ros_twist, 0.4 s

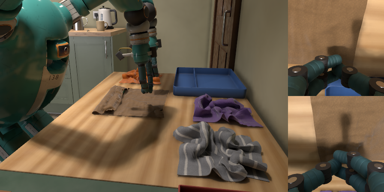R 501 -116 84, 12 0 -99, 0 100 0, 0, tips 0 -1 141, 12 5 146, -12 2 145. L 500 90 86, 12 0 -99, 0 100 0, 0, tips 0 3 142, 12 0 145, -12 0 145. Base. Camera 614 -861 318, -15 93 -32, 99 16 -1

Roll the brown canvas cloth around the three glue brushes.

right_twist: {linear: {x: 0.017, y: 0.005, z: -0.013}, angular: {x: 0.01, y: 0.05, z: 0.00}}
right_gripper: {position: 0.012}
right_thumb: {thumb_x: 0.000, thumb_y: -0.027, thumb_z: 0.001}
right_index: {index_x: 0.000, index_y: 0.020, index_z: 0.003}
right_middle: {middle_x: 0.000, middle_y: 0.023, middle_z: 0.003}
left_twist: {linear: {x: 0.016, y: -0.002, z: -0.013}, angular: {x: -0.01, y: 0.04, z: 0.00}}
left_gripper: {position: 0.007}
left_thumb: {thumb_x: 0.000, thumb_y: 0.043, thumb_z: 0.014}
left_index: {index_x: 0.000, index_y: -0.046, index_z: 0.014}
left_middle: {middle_x: 0.000, middle_y: -0.045, middle_z: 0.012}
cmd_vel: {linear: {x: 0.000, y: 0.000}, angular: {z: 0.000}}
